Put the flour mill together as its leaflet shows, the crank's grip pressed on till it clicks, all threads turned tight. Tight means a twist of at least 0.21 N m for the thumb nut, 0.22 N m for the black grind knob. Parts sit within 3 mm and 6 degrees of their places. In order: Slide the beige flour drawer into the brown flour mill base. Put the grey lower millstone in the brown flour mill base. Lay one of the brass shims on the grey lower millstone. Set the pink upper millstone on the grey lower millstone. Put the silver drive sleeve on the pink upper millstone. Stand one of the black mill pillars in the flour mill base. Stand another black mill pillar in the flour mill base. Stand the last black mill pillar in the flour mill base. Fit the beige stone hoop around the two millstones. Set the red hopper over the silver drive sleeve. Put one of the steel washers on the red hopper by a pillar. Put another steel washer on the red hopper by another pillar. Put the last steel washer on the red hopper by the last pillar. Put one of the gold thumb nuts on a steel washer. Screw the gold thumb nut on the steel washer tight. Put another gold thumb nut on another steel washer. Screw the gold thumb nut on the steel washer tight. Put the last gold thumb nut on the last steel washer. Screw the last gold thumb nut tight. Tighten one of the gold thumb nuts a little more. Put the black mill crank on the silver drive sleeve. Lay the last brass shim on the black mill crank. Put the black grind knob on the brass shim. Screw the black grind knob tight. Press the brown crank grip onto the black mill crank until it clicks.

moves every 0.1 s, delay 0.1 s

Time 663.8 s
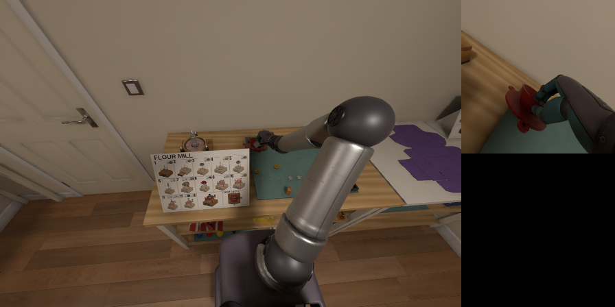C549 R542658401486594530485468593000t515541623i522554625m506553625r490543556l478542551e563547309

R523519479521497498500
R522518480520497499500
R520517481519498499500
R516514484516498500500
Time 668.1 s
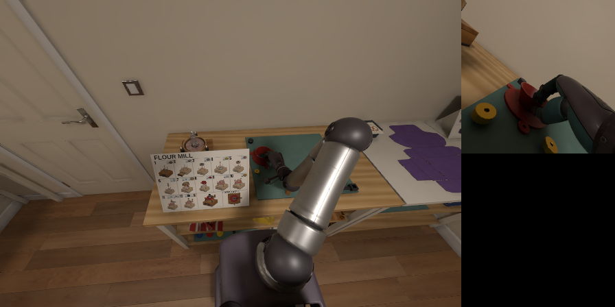C549 R555677391486576563479435573002t515538624i524555625m508555626r490543556l478542551e579570324

Rt500486500i499513500m499514499r500498506l501498505
Rt500491500i499509500m499509500r500499505l500498504
Rr500499503l501498506
Rr500498504
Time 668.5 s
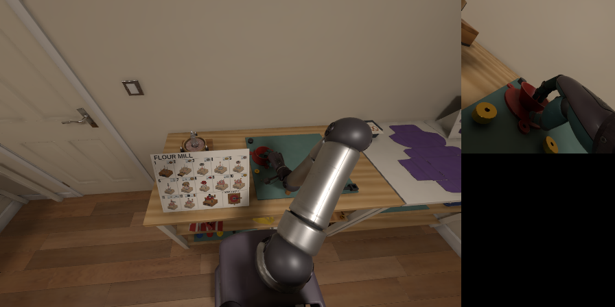C549 R555678391486576563479435573027t515526624i524568625m507568625r490541560l478540554e579570324

Rl501499504
R501495496
R501490491r500500502
R502481489
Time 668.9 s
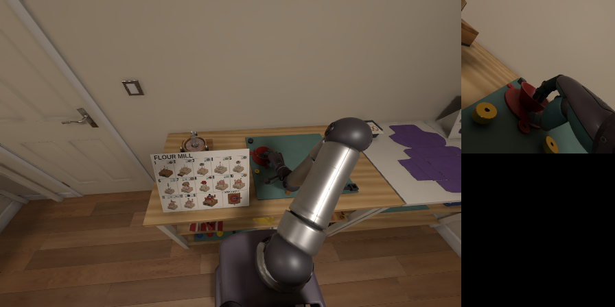C549 R555677391486576563479435573027t515526624i523568625m507568625r490539564l479539559e579570324

R502474489
R502470495497501500500r500501501
R501469502492503500500
R500474509486505501500
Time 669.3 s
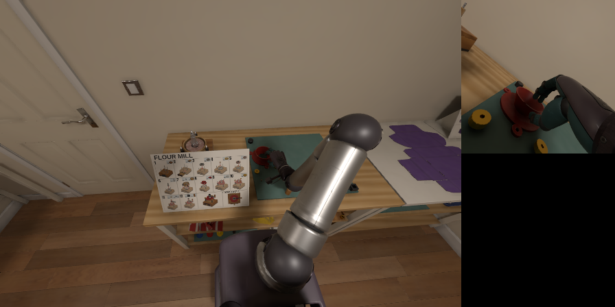C549 R555669388486577562479436574027t515526624i523568625m507568625r490540565l479539559e575560317

R500481514481507502500
R501489517478508502500
R501495518477509502500
R501498519476509501500
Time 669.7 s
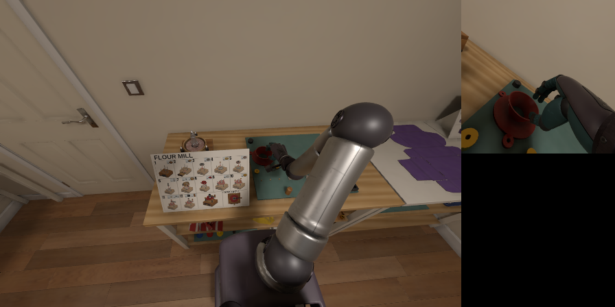C549 R556664391488587549485450585027t515526624i523568625m507568625r490540566l479539559e569552312

R500500519476509501500
R501500519476509501500
R501500518476509502500
R502500518477509501500
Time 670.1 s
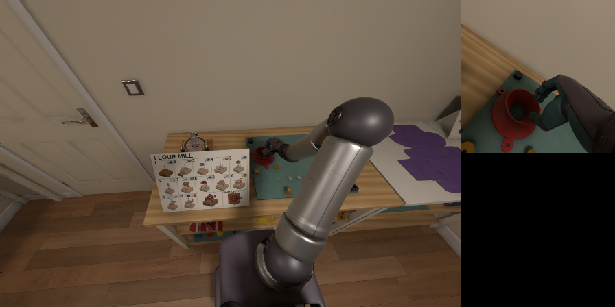C549 R556665397490596525495474597027t515526624i523568625m507568625r490540566l479539559e565548310

R503500518477509501500
R503500519477509501500
R503501519476509502500
R503501518476509502500
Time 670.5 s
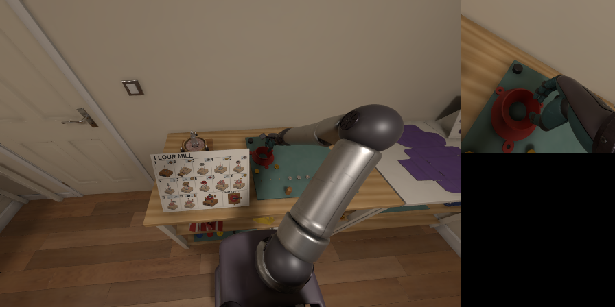C549 R556665402490599500505500600027t515526624i523568625m507568625r490540566l479539559e574553311

R502502518476508502500
R501502518476508502500
R501503518476508502500
R501503517476509502500
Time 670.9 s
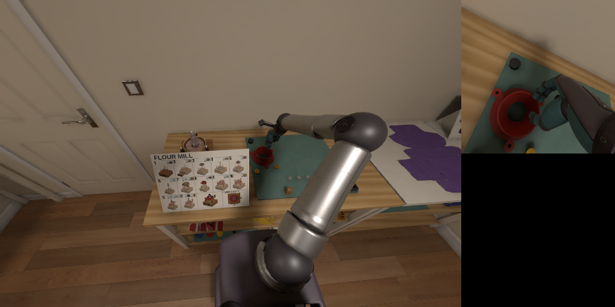C549 R557666408487596475514527595027t515526624i523568625m507568625r490540566l479539559e577563319

R501503517477509501500
R501503517477508501500
R502503516478508501500
R501502514481507501500
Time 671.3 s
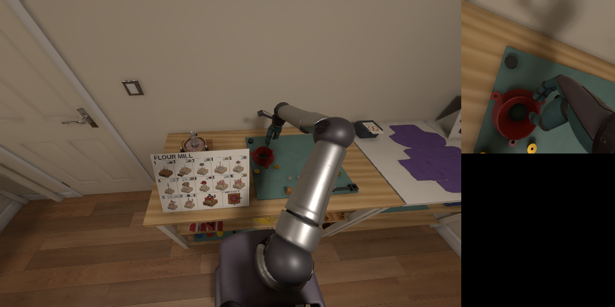C549 R557667413481586452522551583027t515526624i523568625m507568625r490540566l479539559e573576331

R501501510485505501500
R500500505491503501500
hold
hold
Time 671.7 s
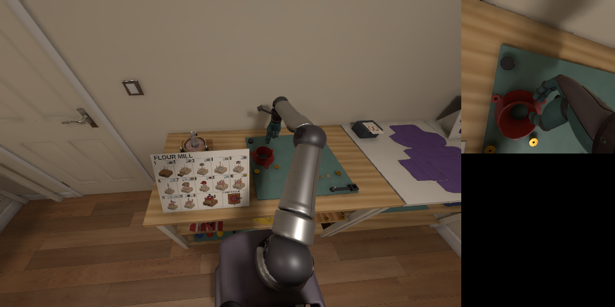C549 R557667416476575438527566570027t515526624i523568625m507568625r490540566l479539559e565591341

R501500499
hold
hold
R499505498
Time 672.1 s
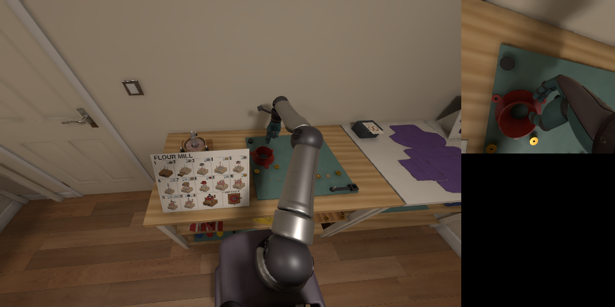C549 R557667417476575438527567570027t515526624i523568625m507568625r490540566l479539559e565592341

R499510496
R499516495
R499517494
R498517493
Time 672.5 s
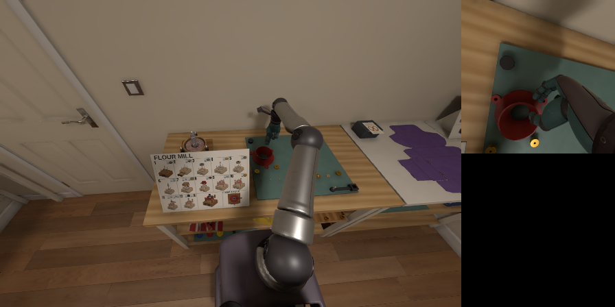C549 R557670416476574438527567570027t515526624i523568625m507568625r490540566l479539559e566592341

R498515492
R498513492
R498510493
R498506495
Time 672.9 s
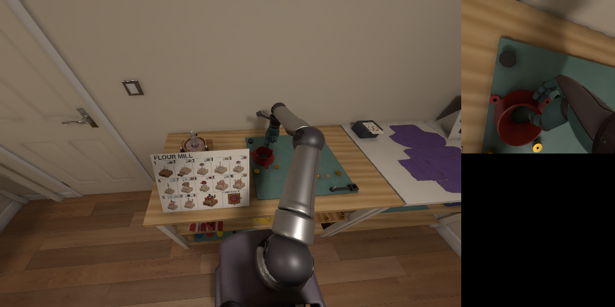C549 R557675414476575438527567570027t515526624i523568625m507568625r490540566l479539559e567592341

hold
hold
Rt500503500i500496500m500495500
R500500498499500500500
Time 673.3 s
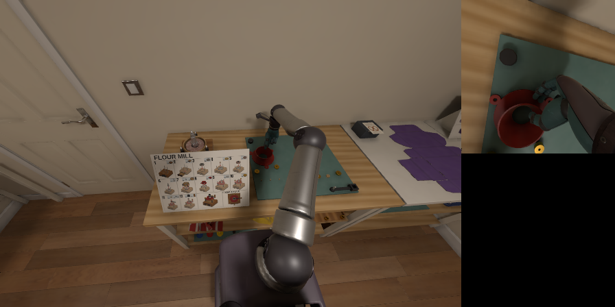C549 R556677413476575438527567570027t515526624i523568625m507568625r490540566l479539559e567592341

Rt500503501i500496500m500495500
Rt500503501i500496500m500494500
R500499499t500503500i500496500m500495500
Rt500505500i500496500m500494500
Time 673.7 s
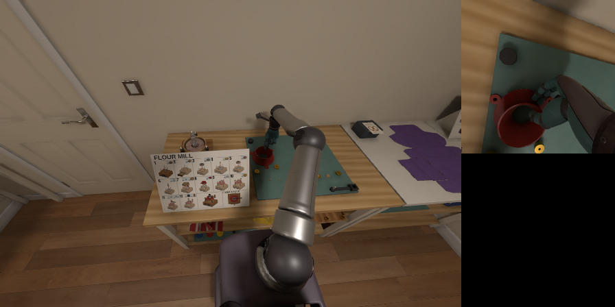C549 R556677413476574437527567569019t515529625i523563625m507562626r490540566l479539559e567592341

Rt500506500i500495500m500494500
Ri500495500m500494500
Rt500505500i500495500m499494500
Rt500506500i500495500
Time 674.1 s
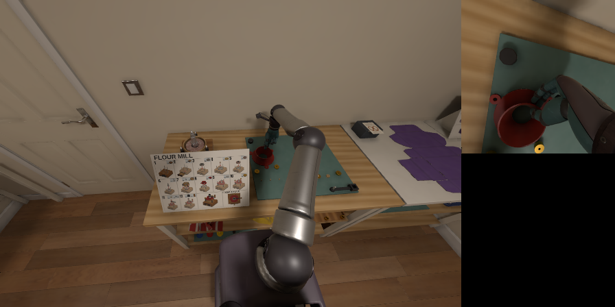C549 R556677413476574437527567569006t515535625i523558625m507554626r490540566l479539559e567592341

Rt500506500i500495500
Rt500508498i500497499m500496498
Rt502523490i498491496m499488493r500500498l500501498
Rt505537479i496484491m498481488r500500497l501500497
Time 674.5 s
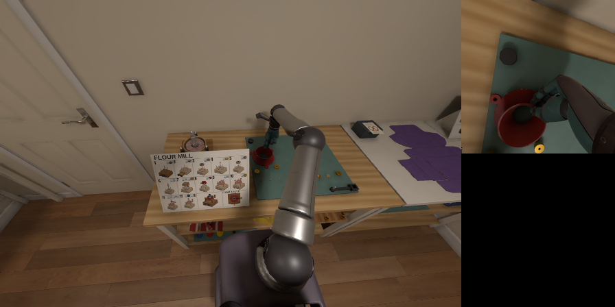C549 R556677413476574437527567569000t515538625i524553625m506552626r490540566l479539559e567592341

Rt506540475i496482490m498479486l501500497
Rt506540476i496482491m498478486r500500497l501500497
Rr500500497
R500496499l500500498
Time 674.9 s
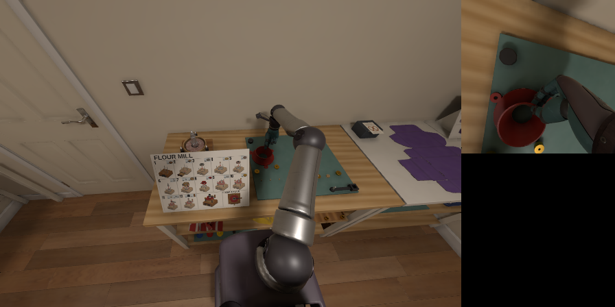C549 R556677413476574437527567569000t516539624i521552624m506551625r490540562l479539556e567592341

R499491499r500500497l500500498
R499486499
R499481499500500500500r500501497l500501498
R500480499
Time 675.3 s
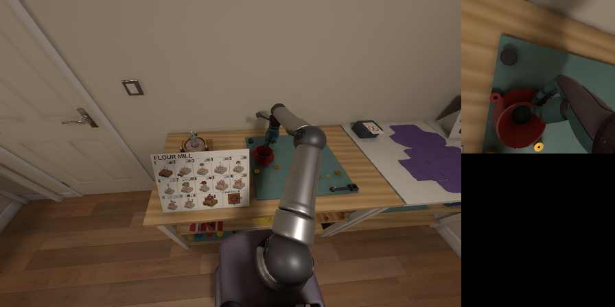C549 R556675413476574437527567569000t516540624i522552625m506551626r491540559l479539553e567591340

R500479499
R500482499t504539477r499501499l500501499
Re501500499
hold
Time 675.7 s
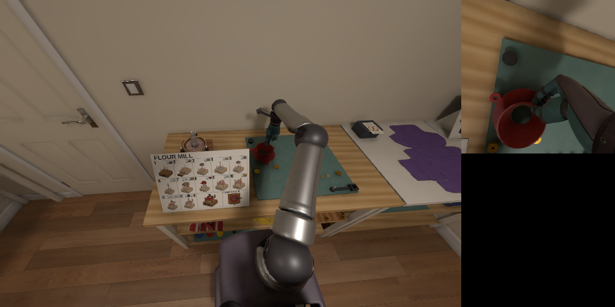C549 R556669413476575438527567570000t516540624i522552625m506551626r490541557l479541552e567588339

Rr500501499l500501499
hold
hold
R492490498499503500500
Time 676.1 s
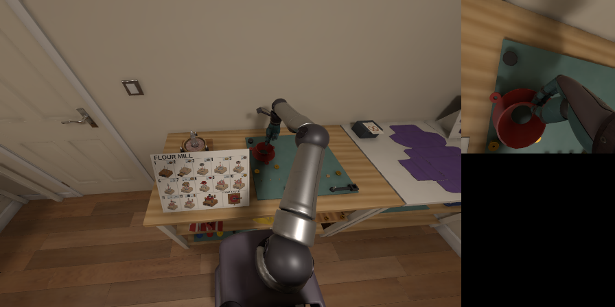C549 R556668413476575438527567569000t516540624i522552625m506551626r490542556l478542551e567588339

R483480497499506500500
R472468495500510500500
R466461494500512500500
R462457494500513500500
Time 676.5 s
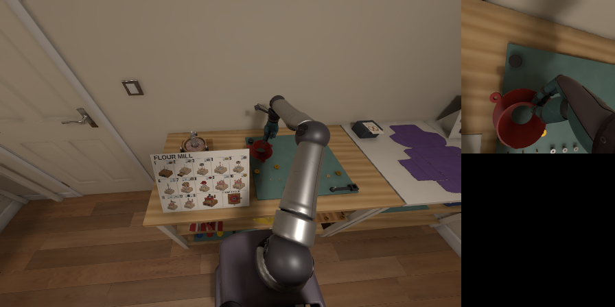C549 R550662412472574439532567567000t516540624i522552625m506551626r490542556l478542551e566584338

R461456494500513500500
R460455494500514500500
R460455494500514500500
R460455494500514500500e483479491
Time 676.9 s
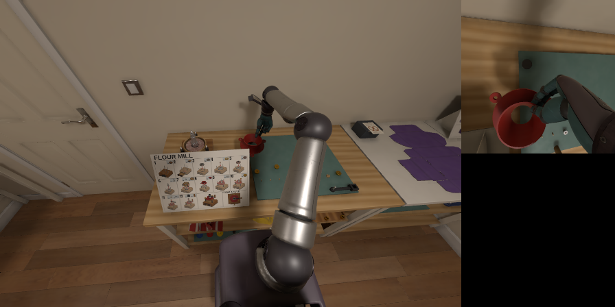C549 R537649411464575445542566562000t516540624i522552625m506551626r490542556l478542551e561574335

R460455494500514500500e484481491
R460456493500514500500e483482491
R460455494500514500500
R460456493500513501500
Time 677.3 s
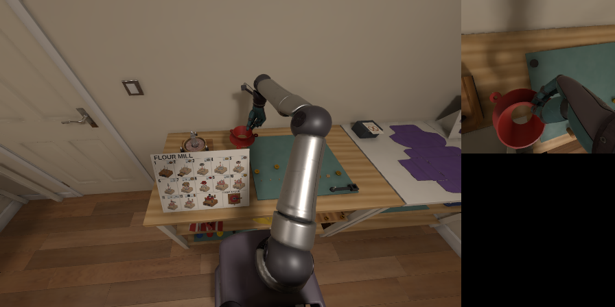C549 R524634410456576452552565555000t516540624i522552625m506551626r490542556l478542551e555566331

R460456494500513501500
R459459493500514500500t503539477i497483492m497478485r500501499
R456462493500515500500
R453468492500516500500
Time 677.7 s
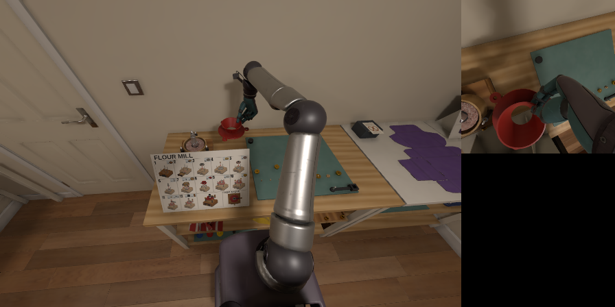C549 R510621408449576459560565547000t516539624i524551625m506551626r490543556l478542551e549561329

R451473492500516500500i495487494
R449480491500517500500
R448485491500517500500
R448492491501517501500e476500499
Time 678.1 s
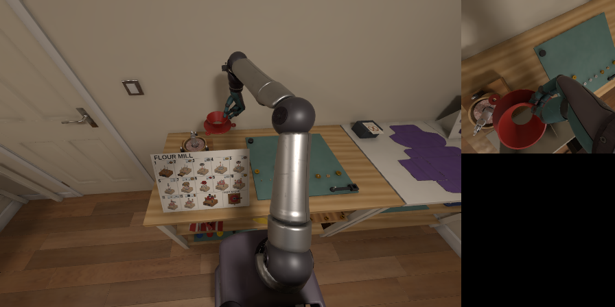C549 R494613406443576470568564535000t515540624i527550624m506551626r490543555l478542551e540558327

R448496491501517501500e476502500
R449499491501517501500e475503502
R449500491500517500500e472505502
R453505492500515500500e473506503
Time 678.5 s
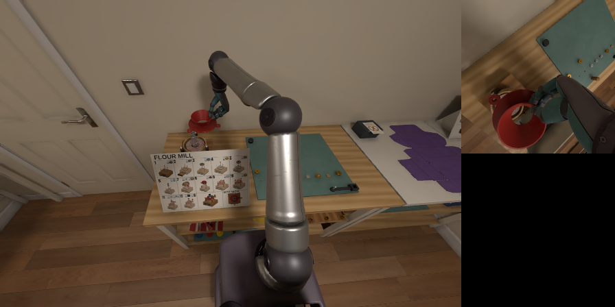C549 R477612404438577482573564522000t515540624i527550624m506551626r490543555l478542551e532557326

R459509493500514500500e476507503
R472514495t505540476e484506503
R484515496500506501500e492505502
R494512498e497503502
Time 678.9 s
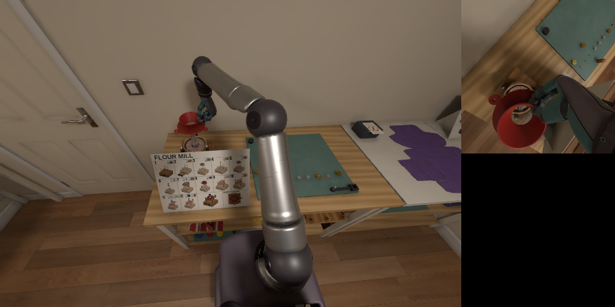C550 R457615403437577491576564511000t515540624i527550624m506551626r490543555l478542551e518558328

Ri493487493e500502501
R501501499
hold
hold
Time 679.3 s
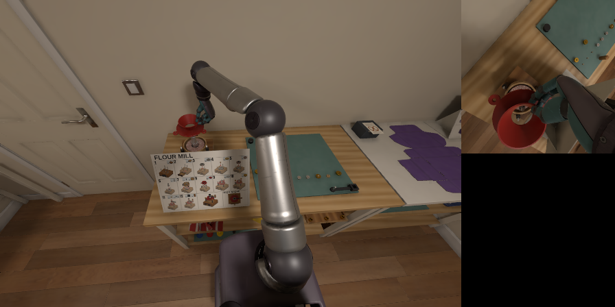C549 R462618403437577492576564510000t515540624i527550624m506551626r490543555l478542551e523560327

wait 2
R503498498
Rt506540476i492486493m497477484
R503498498
hold
Ri494483491
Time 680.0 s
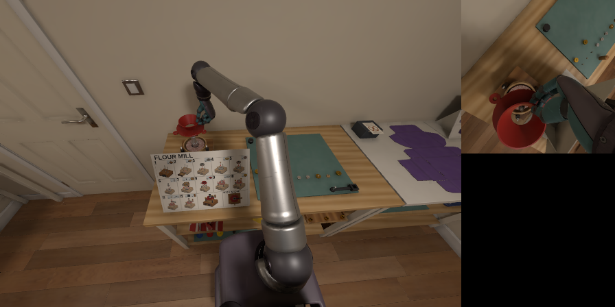C549 R463618402437577492576564510000t515540624i525551625m506551626r490543555l478542551e524559327

hold
R502498499501500500500
R502499499
R502503499503499499500
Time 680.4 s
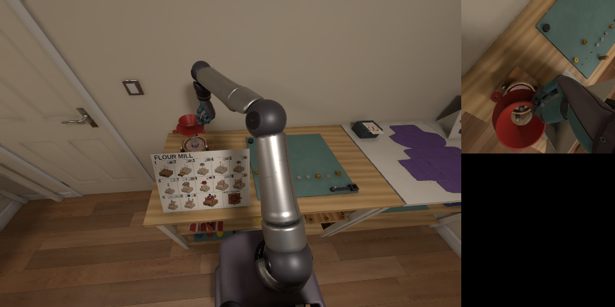C549 R463618403437577492576564510000t515540624i523552625m506550625r490543555l478542551e524559327

R502508499504497498500
R502515499504497498500
R502522499503498498500
R501527499502499499500
